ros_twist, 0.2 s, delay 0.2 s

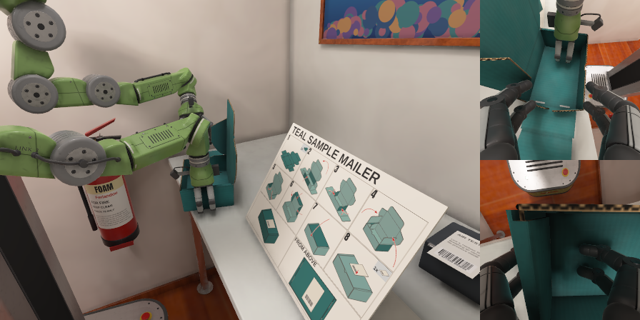R 438 36 1, 1 3 -100, 10 99 3, 50, tips 18 -32 131, 18 34 132, -18 33 132, -18 -32 131. L 452 236 142, 1 -63 -78, -100 -1 -1, 83, tips 19 48 146, 18 -52 146, -18 -48 147, -18 48 147. Base. Camera 375 -710 490, 22 88 -42, 96 -27 -7

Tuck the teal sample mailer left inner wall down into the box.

right_twist: {linear: {x: 0.001, y: 0.002, z: -0.001}, angular: {x: 0.00, y: 0.00, z: 0.00}}
right_gripper: {position: 0.052}
right_thumb: {thumb_x: 0.000, thumb_y: 0.000, thumb_z: 0.000}
right_index: {index_x: 0.000, index_y: 0.000, index_z: 0.000}
right_middle: {middle_x: 0.000, middle_y: 0.000, middle_z: 0.000}
right_ring: {ring_x: 0.000, ring_y: -0.004, ring_z: 0.006}
left_twist: {linear: {x: 0.061, y: 0.166, z: -0.028}, angular: {x: 0.64, y: -0.04, z: -0.02}}
left_gripper: {position: 0.080}
left_thumb: {thumb_x: 0.000, thumb_y: 0.000, thumb_z: 0.000}
left_index: {index_x: 0.000, index_y: 0.006, index_z: 0.000}
left_middle: {middle_x: 0.000, middle_y: 0.000, middle_z: 0.000}
left_ring: {ring_x: 0.000, ring_y: 0.000, ring_z: 0.000}
cmd_vel: {linear: {x: 0.000, y: 0.000}, angular: {z: 0.00}}
